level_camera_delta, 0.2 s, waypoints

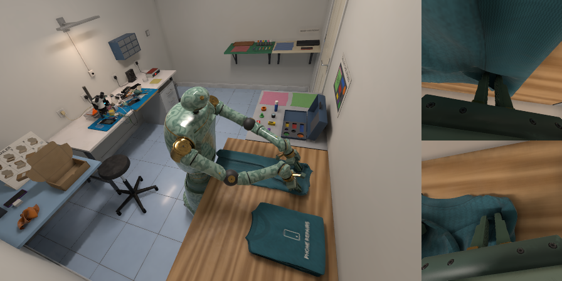R 388 1062 666, 54 83 -11, -23 2 -97, 14. L 439 1063 818, 49 82 -27, 49 0 87, 13. Base. Camera 1884, -9 67 74, 99 14 0

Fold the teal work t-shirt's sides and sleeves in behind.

R498502492500500500501 L500501500500500500500 B500500500
